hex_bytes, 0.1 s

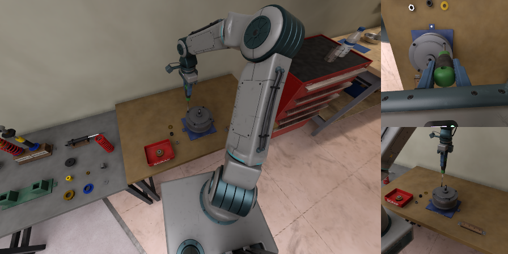R -15 527 591, -2 100 -1, -43 0 90, 31. Base. Head -12 55. Camera 797, 0 82 57, 100 0 0

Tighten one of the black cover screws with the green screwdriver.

8008008007F97FCADCCDC800800800800800
